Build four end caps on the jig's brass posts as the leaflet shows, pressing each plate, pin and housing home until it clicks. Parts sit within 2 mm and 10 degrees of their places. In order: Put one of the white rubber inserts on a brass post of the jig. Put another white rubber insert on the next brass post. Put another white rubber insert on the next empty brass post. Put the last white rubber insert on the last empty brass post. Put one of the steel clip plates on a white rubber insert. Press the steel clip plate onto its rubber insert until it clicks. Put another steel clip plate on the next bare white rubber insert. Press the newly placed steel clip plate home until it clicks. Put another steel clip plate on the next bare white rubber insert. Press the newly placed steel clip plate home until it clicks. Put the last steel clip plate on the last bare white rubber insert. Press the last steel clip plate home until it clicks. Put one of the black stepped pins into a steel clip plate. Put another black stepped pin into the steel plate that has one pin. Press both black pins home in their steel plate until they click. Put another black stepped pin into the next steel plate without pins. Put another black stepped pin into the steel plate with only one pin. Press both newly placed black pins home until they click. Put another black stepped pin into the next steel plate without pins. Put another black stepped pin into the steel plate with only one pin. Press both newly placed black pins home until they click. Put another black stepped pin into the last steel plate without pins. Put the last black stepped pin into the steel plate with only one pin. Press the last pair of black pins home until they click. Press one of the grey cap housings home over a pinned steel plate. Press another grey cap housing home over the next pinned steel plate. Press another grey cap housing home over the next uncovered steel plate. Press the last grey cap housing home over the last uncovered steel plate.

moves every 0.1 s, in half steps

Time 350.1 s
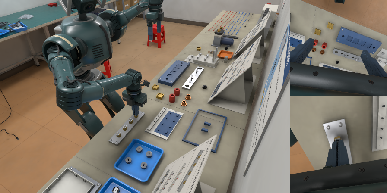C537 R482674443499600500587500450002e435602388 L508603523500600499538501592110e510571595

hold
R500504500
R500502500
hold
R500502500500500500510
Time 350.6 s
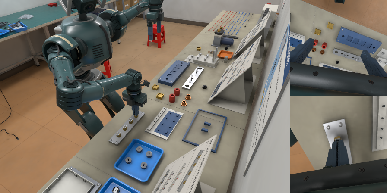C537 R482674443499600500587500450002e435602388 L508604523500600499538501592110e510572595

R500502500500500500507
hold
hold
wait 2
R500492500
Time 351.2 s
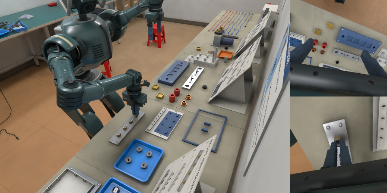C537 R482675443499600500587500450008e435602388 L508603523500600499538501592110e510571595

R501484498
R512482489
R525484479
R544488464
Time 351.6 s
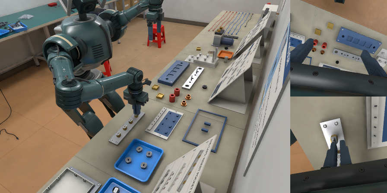C537 R485671440499600500587501450008e434600388 L508603523500600499538501592110e510571595

R560496451
R565502445
R561506447
R545514462
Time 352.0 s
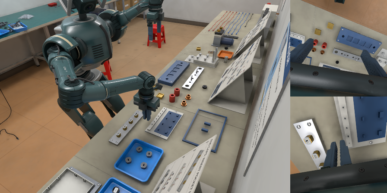C537 R498671429499600500587501450008e437601389 L508603523500600499538501592110e510571595

R525522479
R511520491
R504512498
R502506501
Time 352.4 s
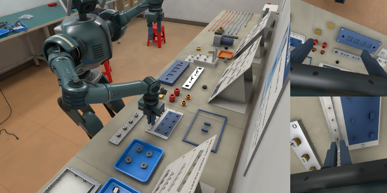C537 R502675426499600500587501450008e439603390 L508603523500600499538501592110e510571595

hold
hold
hold
R498508499
R498514499
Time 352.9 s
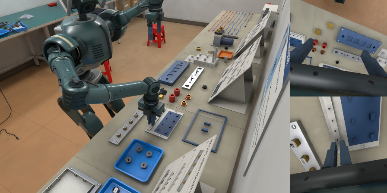C537 R502676426499600500587501450008e439603390 L508603523500600499538501592110e510571595

R500514500
R500510503
hold
R500502500
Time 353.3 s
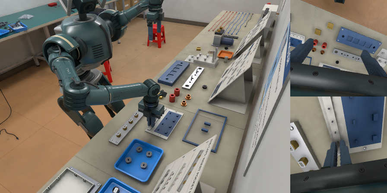C537 R501678426499600500587501450008e439604390 L508603523500600499538501592110e510571595

hold
hold
R500500500500502500497
hold
hold
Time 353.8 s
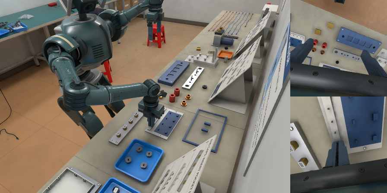C537 R501678426499600500586501449003e439604390 L508603523500600499538501592110e510571595

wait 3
R500492500500500500496
R500482500
R495472503
R485468511500498500508e490478494
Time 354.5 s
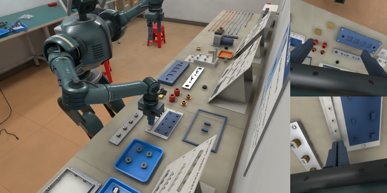C537 R501675426499600500586501449002e438603390 L508603523500600499538501592110e510571595

R462472526 Le501504498
R441482542e478488489
R430492551502500501508
R435494549
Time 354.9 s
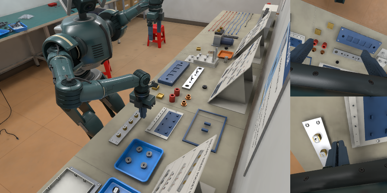C537 R490670435500600500587500450003e434600388 L508603523500600499538501592110e511571595

R446500539
R464502524
R481508513
R493510505
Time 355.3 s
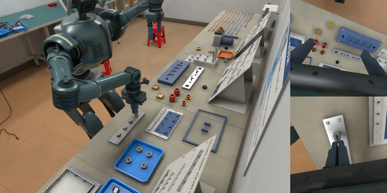C537 R482671441499600500587501450003e432600387 L508603523500600499538501592110e511571595

hold
R502502501
hold
hold
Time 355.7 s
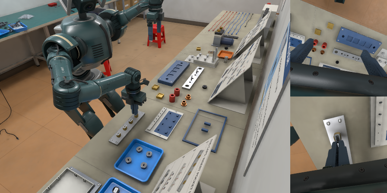C537 R482671441499600500587501450003e433601387 L508603523500600499538501592110e511571595

hold
R500506500500500500492
R500510500497502500500
R500510500
R500508500500500500500
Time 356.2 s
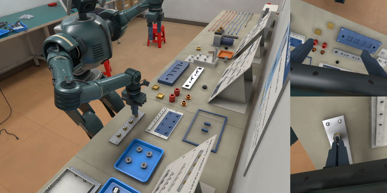C537 R482673441499600499586500449002e433601388 L508603523500600499538501592110e511571595

R500508500
R500508500
R500510500
R500508500
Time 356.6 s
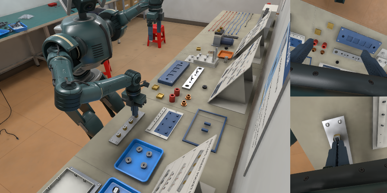C537 R482675441499600499586501450002e433602387 L508603523500600499538501592110e511571595

R500506500
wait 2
R500504500
R500502500
hold
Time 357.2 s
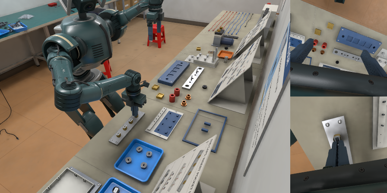C537 R482675441499600500586501450002e433602387 L508604523500600499538501592110e511571595

R500502500500500500510
R500502500500500500507
hold
hold
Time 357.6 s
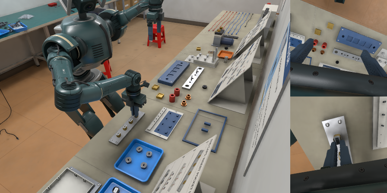C537 R482675441499600500586501450008e433602387 L508603523500600499538501592110e511571595

hold
hold
R500494500
R500488500
R505488507
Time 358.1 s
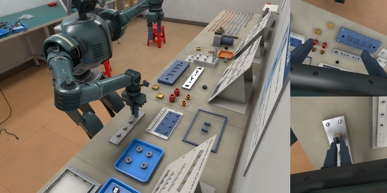C537 R482673441499600499586501450008e433602387 L508603523500600499538501592110e511571595

R508494515
R508498512
R502500504
hold
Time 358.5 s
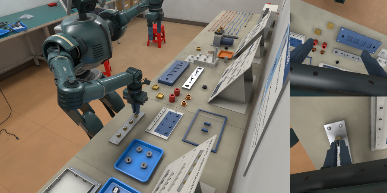C537 R483673444499600499586501450008e435602388 L508603523500600499538501592110e511571595

R500500500500500500492
hold
R500500500
hold
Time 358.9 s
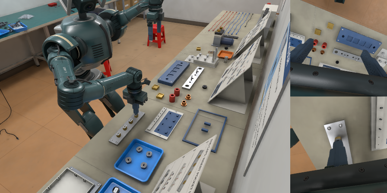C537 R483673443499600499586501449000e435602388 L508603523500600499538501592110e511571595

hold
R500504500
R500506500
R500508500
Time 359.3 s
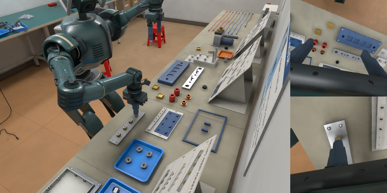C537 R483673443499600499586501450000e435602388 L508603523500600499538501592110e511571595

R500510500
hold
hold
R500500500
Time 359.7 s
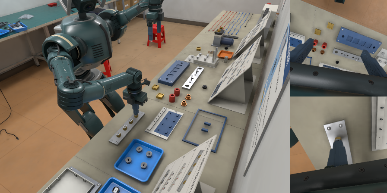C537 R483673443499600499586500450000e435602388 L508603523500600499538501592110e511571595

R501488498500500500510
R514484493500500500509
R530486483
R552492473
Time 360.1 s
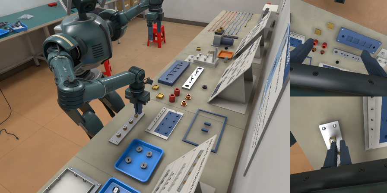C537 R487671441499600499586501449008e436601389 L508603523500600499538501592110e511571595

R567498465
R572504461501500498500
R568508463e525498514
R549514473
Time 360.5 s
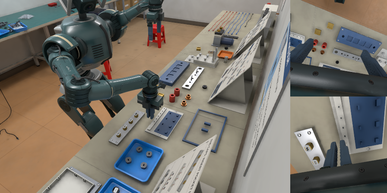C537 R502672432499600500586501449008e441601391 L508604523500600499538501592110e511572595

R529520485
R512520492
R504514498
hold
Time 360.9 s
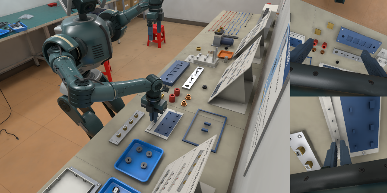C537 R505675431499600500586501450008e443603393 L508603523500600499538501592110e511572595

hold
hold
R498508499
R500514500
R500514500
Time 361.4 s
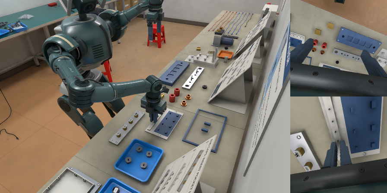C537 R504677431499600500586501449008e443604393 L508603523500600499538501592110e511572595

R500510500500498500500
hold
R500502500
hold
hold
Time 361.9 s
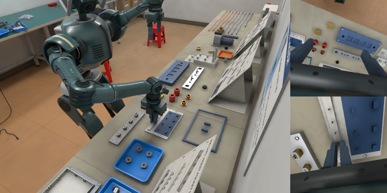C537 R504678431499600500587501450008e443604393 L508603523500600499538501592110e511572595

R500500500500500500497
hold
hold
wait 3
R500492500500500500496
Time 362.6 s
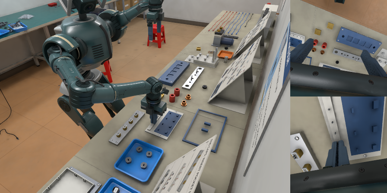C537 R504678431499600500587501450003e443604393 L508603523500600499538501592110e511572595

R499482502
R492472501
R477468499500500500508
R446472499
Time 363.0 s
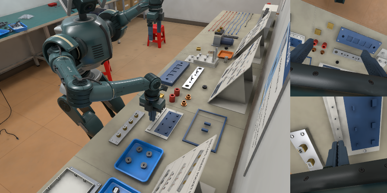C537 R502673431499600500587500450002e441602391 L508604523500600499538501592110e511572595

R418482501
R406490499499500502508
R409496499
R426500500
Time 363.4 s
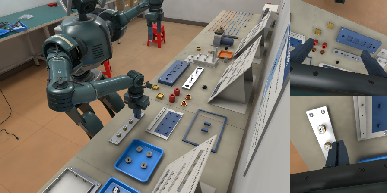C537 R483670432500600499587500450003e427600385 L508603523500600499538501592110e511572595

R448504500
R472508500
R492510501
hold
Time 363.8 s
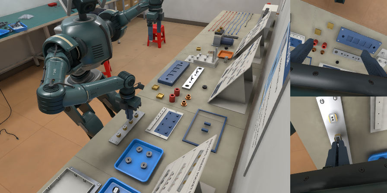C537 R476671432499600499587500450003e421601383 L508603523500600499538501592110e511572595

hold
hold
R500506500503502500492e500496500
R500512500
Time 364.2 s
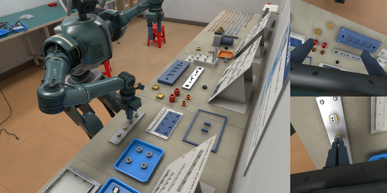C537 R476672432499600500586501450002e422601383 L508603523500600499538501592110e511572595

R501510498
R500508500
R500508500
R500508500
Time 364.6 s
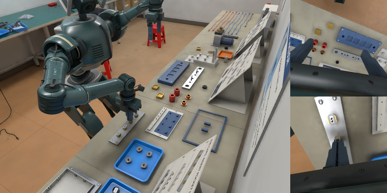C537 R476674432499600501586501450002e422602383 L508603523500600499538501592110e511572595

R500508500
R500508500
hold
hold
